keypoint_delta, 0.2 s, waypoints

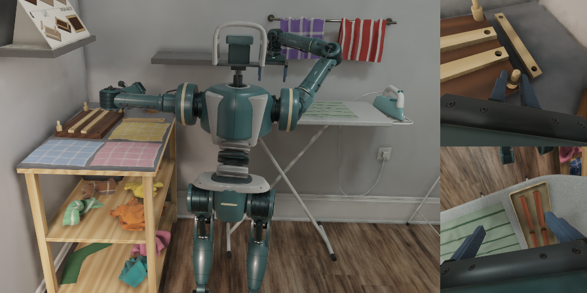R 268 409 1858, 0 100 0, -99 0 10, 110. L -520 614 1955, -60 64 48, 64 2 77, 22. Base. Camera 660, 1 39 92, 100 -3 0

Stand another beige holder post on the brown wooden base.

R501500500 L502499500496500494509500511 B500500500
